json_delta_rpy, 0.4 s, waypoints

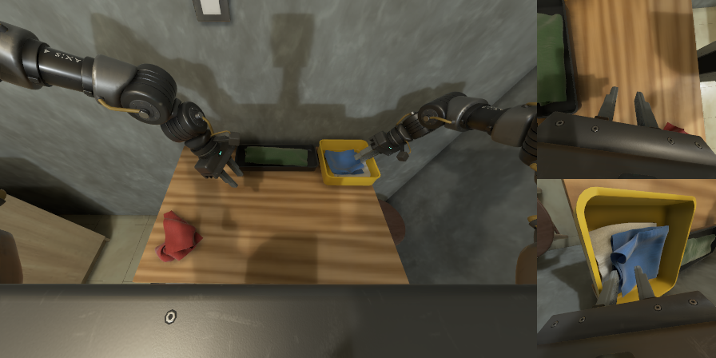R 611 -368 53, 7 55 -83, -16 83 53, 28. L 438 98 155, -9 -42 -90, -94 32 -6, 30. Base. Head 0 55. Camera 123 0 603, 57 0 -82, 0 -100 0

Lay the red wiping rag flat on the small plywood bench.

{"right": {"position": {"x": -10.0, "y": -2.8, "z": 41.4}, "rotation": {"roll": -6.5, "pitch": 2.0, "yaw": -2.4}, "grip": 0.27}, "left": {"position": {"x": -0.3, "y": 0.1, "z": 0.2}}, "base": {"forward": 0.2, "left": 0.0, "turn_left": 0.0}}
